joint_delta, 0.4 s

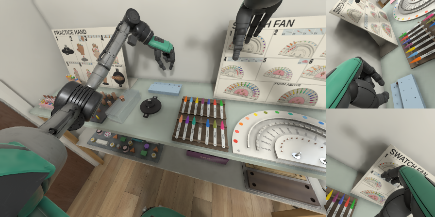R joints 111 17 -69 83 -120 97 -121, 602 4 257, 0 0 -100, 100 0 0, 96, tips 15 -12 123, 21 106 124, 4 106 125, -13 107 122, -28 104 102. L joints 79 35 -29 64 81 -91 -58, 660 257 136, 14 -3 -99, -33 94 -7, 5, tips 15 -32 124, 16 -62 126, 6 -43 74, -10 -40 66, -22 -39 59. Torso joints 161. Camera 182 37 402, 61 35 -71, 40 -91 -10

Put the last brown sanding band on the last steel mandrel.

L544378460271490521288501t500500500i500500500m500500500r500500500l500500500
